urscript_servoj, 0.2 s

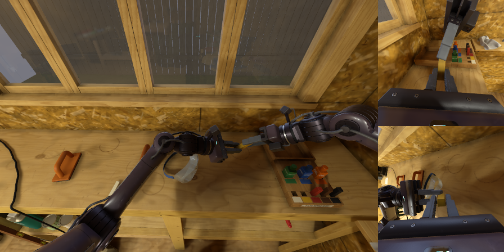R joints 78 81 -80 112 -49 22 122, 503 -226 1214, 31 66 -69, 22 -75 -62, 22. L joints 30 6 -36 89 -54 -16 20, 503 -190 1185, 19 -93 -32, -97 -13 -18, 15. Torso joints 929. Base. Head 0 43. Camera 139 -3 1646, 73 0 -69, 0 -100 0
servoj([1.3696, 1.4069, -1.3956, 1.9521, -0.8471, 0.3844, 2.1357]) # right
rq_move(205) # right
servoj([0.5300, 0.0970, -0.6210, 1.5550, -0.9475, -0.2760, 0.3506]) # left
rq_move(219) # left
set_torso([0.929])
set_base([0.000, 0.000, 0.0000])
set_head([-0.0014, 0.7511])

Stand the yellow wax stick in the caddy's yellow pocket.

servoj([1.3689, 1.4091, -1.3954, 1.9528, -0.8469, 0.3867, 2.1352]) # right
rq_move(212) # right
servoj([0.5297, 0.0971, -0.6210, 1.5558, -0.9473, -0.2761, 0.3507]) # left
rq_move(226) # left
set_base([0.000, 0.000, -0.0003])
